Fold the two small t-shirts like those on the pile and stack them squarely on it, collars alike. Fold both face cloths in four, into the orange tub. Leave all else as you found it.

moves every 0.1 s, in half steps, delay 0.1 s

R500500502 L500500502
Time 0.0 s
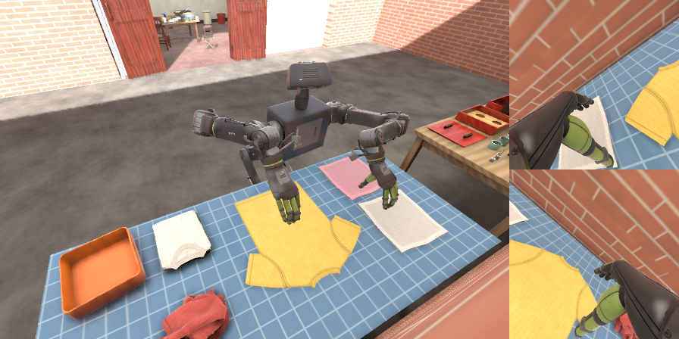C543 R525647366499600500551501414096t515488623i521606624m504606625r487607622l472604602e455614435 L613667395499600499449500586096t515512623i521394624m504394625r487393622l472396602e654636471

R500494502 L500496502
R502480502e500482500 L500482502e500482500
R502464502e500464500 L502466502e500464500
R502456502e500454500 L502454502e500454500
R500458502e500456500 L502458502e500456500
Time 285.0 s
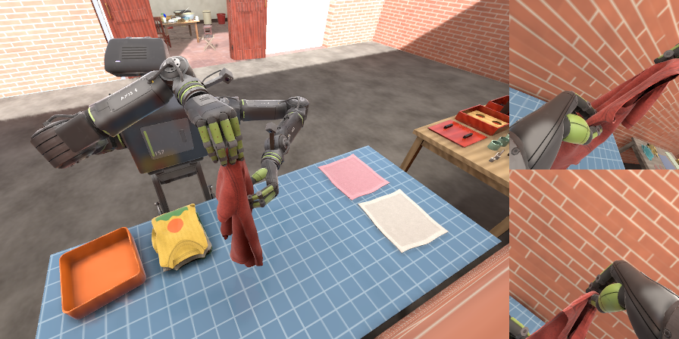C543 R491575339533582453549443434000t515539625i522550626m505547626r487547622l473549609e395578352 L494617349420517442442500581000t515459624i521444625m504444625r488448622l473446609e543618468

Lt503472486i499515494m500508496
Lr500501500
hold
Ll500501500
Li499516493
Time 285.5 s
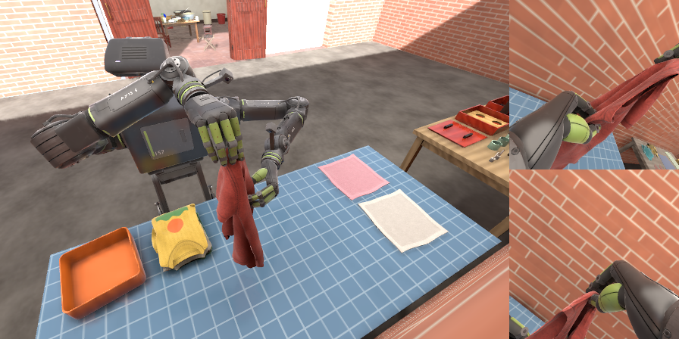C543 R491575339533582453549443434000t515539625i522550626m505547626r487547622l473549609e395578352 L494617349420517442442500581000t515457623i521443625m504446624r488449622l473446609e543618468

hold
hold
hold
hold
hold
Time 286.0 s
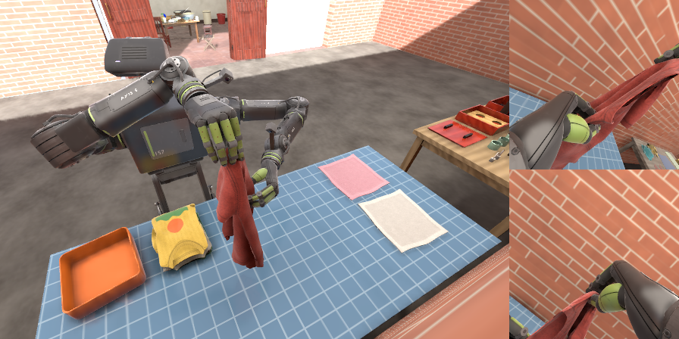C543 R491575339533582453549443434000t515539625i522550626m505547626r487547622l473549609e395578352 L494617349420517442442500581000t514457623i519443625m503446624r488449622l473447609e543618468

hold
hold
hold
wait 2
R488496498 L504496497501502492500
R479494495 L511492492504504485500
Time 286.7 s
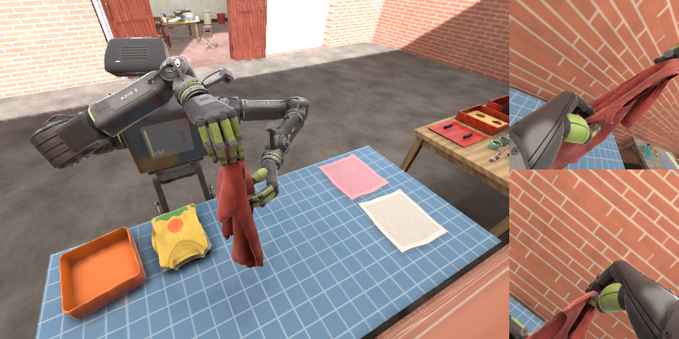C543 R491575339533582453549443434000t515539625i522550626m505547626r487547622l473549609e395578352 L495617349420519443442501581000t514457623i519443625m503446624r488449622l473447609e543617468

R472494492502500498500 L513486492503506481500
R472494490 L513486492502506477500
R472494490502498498500 L515484491502506475500e498476490
R472496490 L513484492504506475500
R470498489e470500489 L513480492504506473500
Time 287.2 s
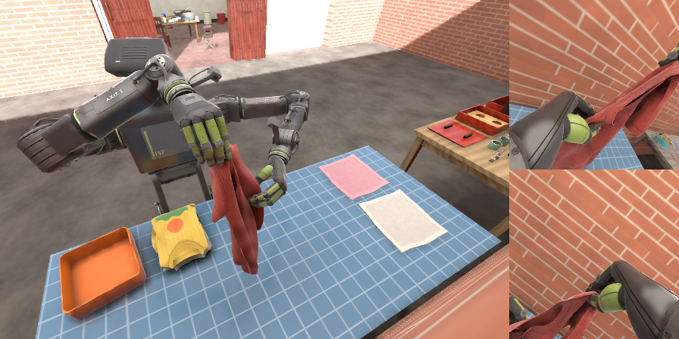C543 R484573336535582455548443434000t515539625i522550626m505547626r487547622l473549609e389579349 L499613347423537448448510585000t514457623i519443625m503446624r488449622l473447609e543610465

R469498487502498498500 L511480490502506473500
R469498487 L510478488501504471500
R469500485 L508478488501502471500
R469500483502498498500 L504474489499502470500
R469502483 L502474489499502470500
